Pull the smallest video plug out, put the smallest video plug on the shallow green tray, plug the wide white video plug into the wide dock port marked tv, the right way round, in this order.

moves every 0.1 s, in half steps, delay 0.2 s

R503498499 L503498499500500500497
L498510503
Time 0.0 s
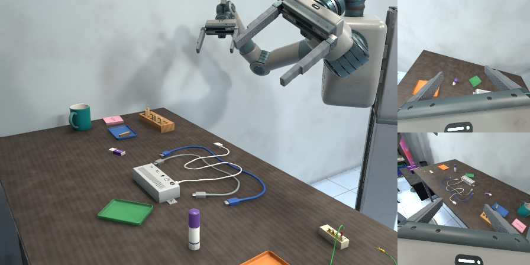C520 R517557649479553418404505528128e580585733 L532531451424555465439458567127e539467540

L492528509498500499495
R502498501 L481556519498502496500
L470582529496504495494
L460602534495504492500
L455612538494504491492e438574523
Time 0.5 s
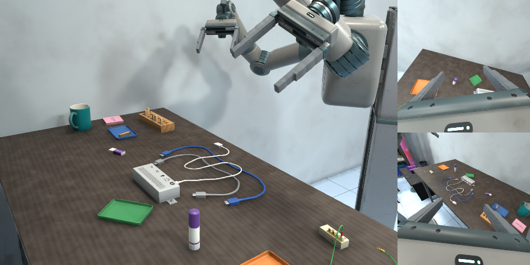C520 R517557649479553418404505528128e580585732 L528541454425556465439461569114e535472541

L451614540494504491500e438580532
L448614541494504491493e439586540
L446612544495506490500e440594550
L443610545495506490492e443600561
L441606548493506489500e450600572
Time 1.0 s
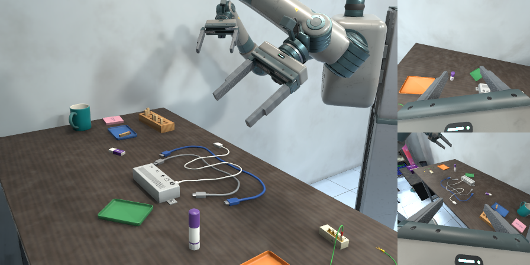C520 R517557649479553418404505528128e580585733 L516566463428559465439468573091e521489547

L438604553492506490492e458600585
L438602558492506490500e468600596
L439600563493506489490e479596609
L441594572493506489500e491594620
L446590579491506487491e505588628
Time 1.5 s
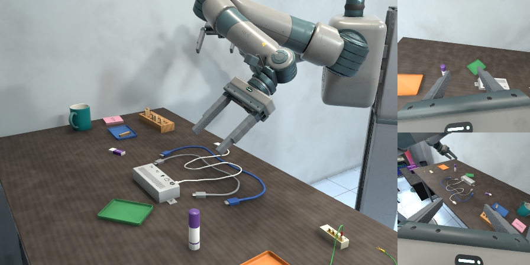C520 R517557649479553418404505528128e580585733 L504587473431563464440477576073e513510564

L455584590491506487500e519580635
L463578600491506487492e534570642
L477568608491506487500e549562644
L489560616491506487492e563552644
L496560611491506487500e570550634
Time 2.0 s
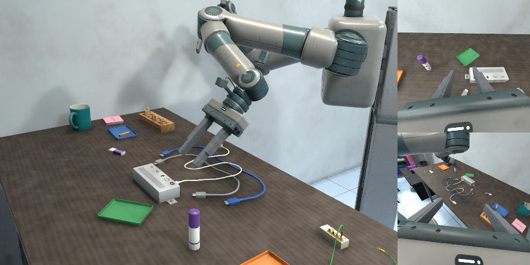C520 R517557649479553418404505528128e580585733 L493607495436567463442489581048e517527592

L498566598491508487500e565548611
L496568566491506487500e545536571
L493562531493506489500
L491544506495504492500
L495524497498502496497
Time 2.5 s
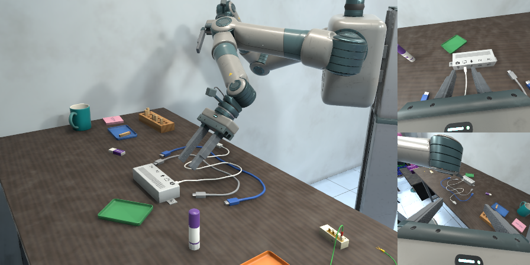C520 R517557649479553418404505528128e580585733 L492619511440570462445498583048e528537613

L499508497501502498497
hold
L501498498500500500500
L501498498
hold
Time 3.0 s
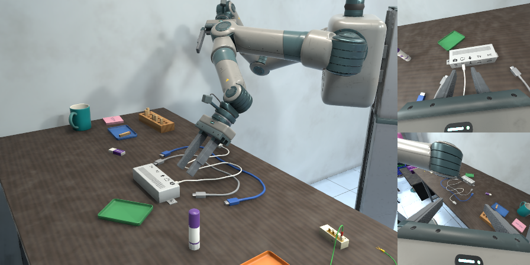C520 R517557649479553418404505528128e580585733 L491622511441571462446500584045e528539613

hold
hold
hold
L502498497
hold
hold
L502498497
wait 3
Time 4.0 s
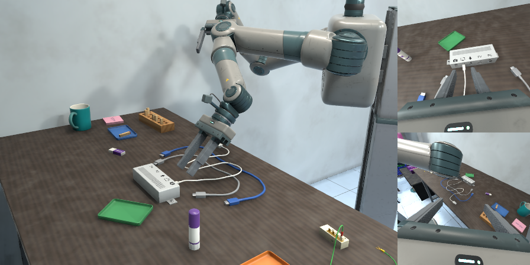C520 R517557649479553418404505528128e580585733 L491622511441571461446500584045e528539613

L491512492500500500493
L479524484500500500485
L472532480e483520478
L472530480502500501496
L477526483
L482520487
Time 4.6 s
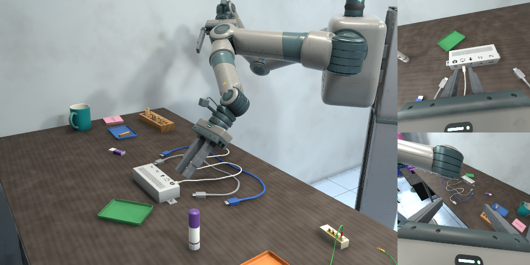C520 R517557649479553418404505528128e580585733 L488626508441571461446500584026e525542610

L489514491
hold
hold
L501498498500500500474
hold
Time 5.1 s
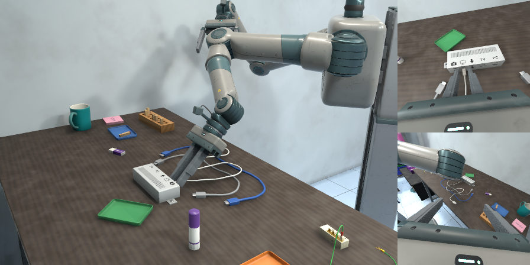C520 R517557649479553418404505528128e579585733 L484630506440571462446499584026e524545608

hold
hold
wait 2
L508498503
L513498506
L520498510
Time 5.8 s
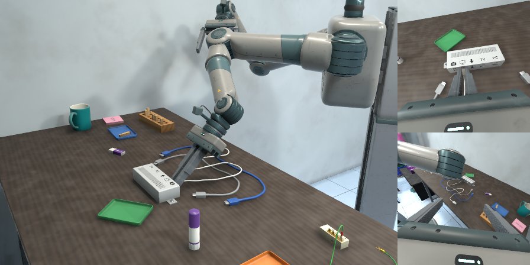C520 R517557649479553418404505528128e580585733 L484630506440571462446499584010e524545608

L526498514
L532498517
L528498515
L515500510
hold
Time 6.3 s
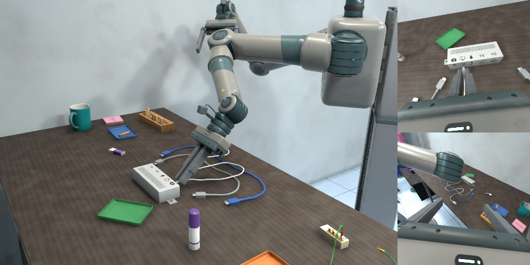C520 R517557649479553418404505528128e580585733 L489629509440571462446500584010e526546611

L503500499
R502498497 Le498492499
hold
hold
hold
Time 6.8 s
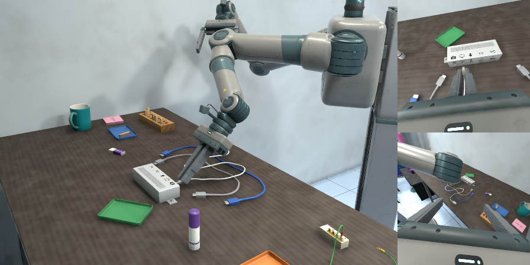C520 R517557649479553418404505528128e580585733 L489630509441571462446500584010e527545611

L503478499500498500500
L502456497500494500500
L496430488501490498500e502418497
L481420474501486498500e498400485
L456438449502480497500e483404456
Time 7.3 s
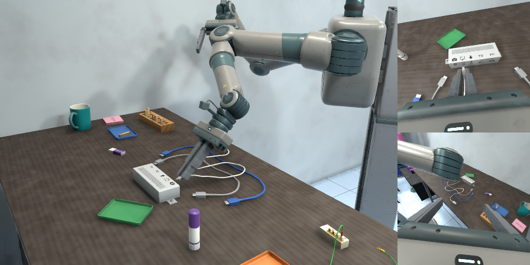C520 R517557649479553418404505528128e580585733 L489622509442571460442500582011e527539612

L434466425502476497500e469424433
L415488409502472497500e458440410
L410496403501472498500e454448396
L408496402503472499500e456448385
L411496404503472499500e460458383
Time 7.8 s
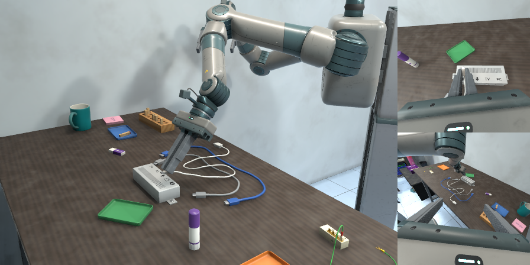C520 R517557649479553418404505528128e580585733 L475616494451573452430500571010e520522597

L421502412503474499500
L431508426501476498500
L443526440500482500500
L454542452
L467550465499494502500
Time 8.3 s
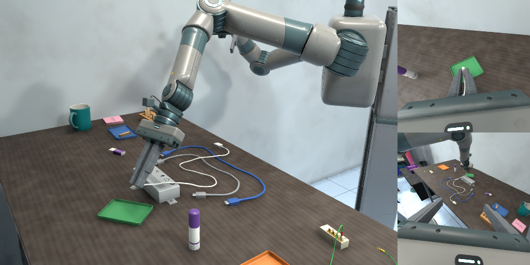C520 R517557649479553418404505528128e580585733 L457619475463574444417500556010e513513571

L479546477
L490530489
L498514496
L503502499502500501500
hold
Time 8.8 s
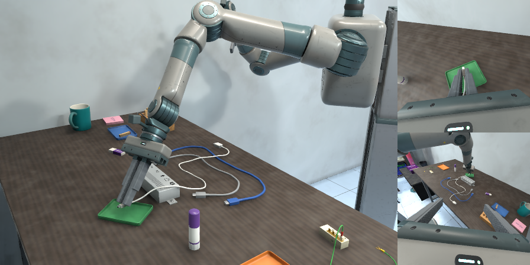C520 R517557649479553418404505528128e580585733 L453627471464574443416500554010e510521565

hold
hold
L502498501
hold
L502498504
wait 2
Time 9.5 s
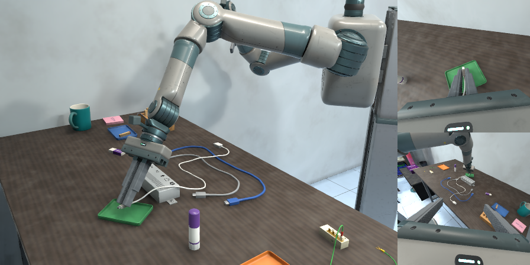C520 R517557649479553418404505528128e580585733 L453627471464574444416500554010e510520564

L502498501
hold
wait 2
L503506499
L501514498
L501522498
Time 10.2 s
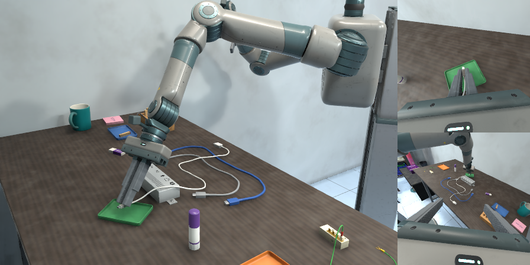C520 R517557649479553418404505528128e580585733 L453628472464574444416500554010e510520564

L501522498
L503516499
hold
hold
hold
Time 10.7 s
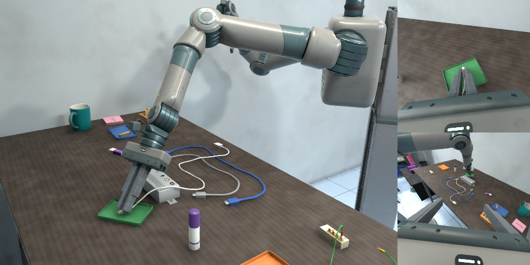C520 R517557649479553418404505528128e580585733 L453631471463574444416500554010e509525565

hold
hold
L503500499
hold
hold
L503500499498500499522
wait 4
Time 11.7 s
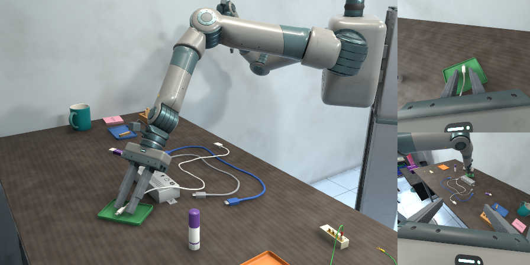C520 R517557649479553418404505528128e580585733 L453632471464574443416501554032e509525565

hold
hold
hold
hold
hold
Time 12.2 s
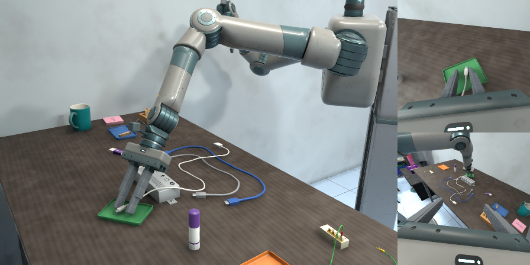C520 R517557649479553418404505528128e580585733 L453631471464574443416500554032e509525565

hold
R503496499 L503494499
R503488499e499490497 L503486499e500482488
R503474499e499478497 L504474500e500470488
R503460499e499464497 L504462500e499458490
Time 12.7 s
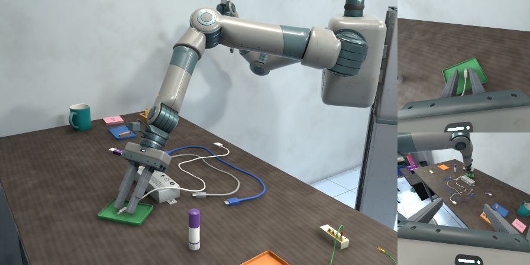C520 R517556649479553418404505528128e580585733 L453630471464574443416501554032e509525565

R503450499e498454499 L504450500e500450493
R502440501e496444500 L503438499e501440491
R502438501e496442500 L502438501e500438493
R502438501e497444498 L502438501e500440493
R503440499e497444498 L503440499e500442493
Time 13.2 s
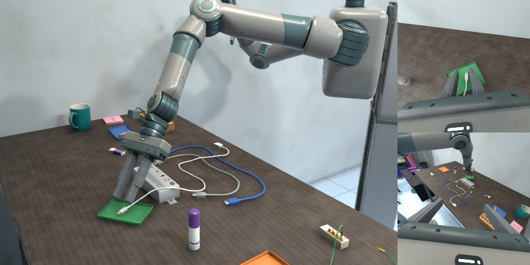C520 R517546649479553418404505528128e579574733 L453620471464574443416500554032e509513564

R503446499e498448499 L503444499e499446494
R503446499e498450499 L503446499e499448494
R503450499e499452497 L503450499e499452494
R503448499e499450497 L503448499e499450494
R503446499e499450497 L503446499e499448494
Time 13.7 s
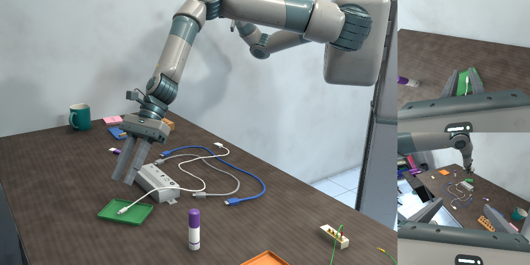C520 R517533649479553418404505528128e579562733 L453607471464574443416500554032e510501564

R504444500e498448499 L503444499e500446496
R504448500e498452499 L504448500e500450496
R503452502e498454499 L503452502e500454496
R502454501e499456497 L502452501e499454494
R502450501e499452497 L502448501e499452494
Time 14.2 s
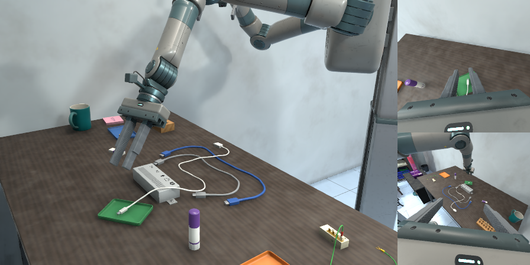C520 R517522649479553418404505528128e579552733 L453597471464574443416500554032e510490564

R503448499e499450497 L503448499e499450494
R503446499e498448499 L504446500e499448494
R503448499e498450499 L504448500e499450494
R503452499e499454497 L503452499e499454494
R503460499e504460498 L503460499e498464496
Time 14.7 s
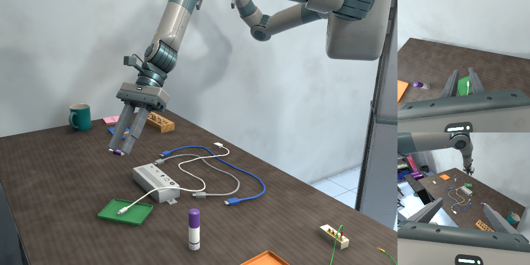C520 R517511649479553418404505528128e579541733 L453586471464574443416500554032e510480564

R503472499e504472498 L503472499e498476496
Le498488496
hold
hold
L509498508495496504500
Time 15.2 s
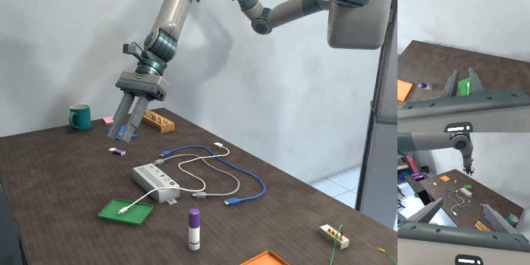C520 R517507649479553418404505528128e580535733 L453582471464574443416501554032e509475564

L518498516489492507503
L530502531479486511500
L539502543471480512506
L548506556464478515500
L555506563463476517500
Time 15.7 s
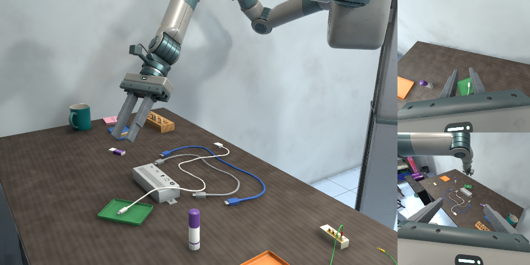C520 R517507649479553418404505528128e580535733 L457582475465566434412501548038e512487581

R504498500 L558508565463476517500e565608621
L556508561463476517500e559578591
L540504542474484512500e535538550
L519502522e507500511
Le490478489
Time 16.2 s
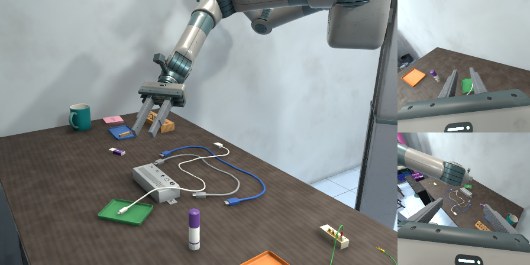C520 R517507649479553418404505528128e580535733 L468584489471542414405501532038e524508606

Le480464476
Le479464473
Le477458469
Le474452462
L507500504499502502504e485466479
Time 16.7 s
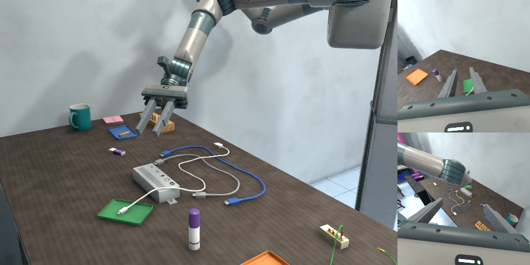C520 R517507649479553418404505528128e580535733 L468584489472541413405501531038e522503604

L517504522497510501500e514508523
L523508535497518501500e541546559
L523508535498520499500e550558567
L519504526498520499500e534538543
L517504518501518498500e514508518
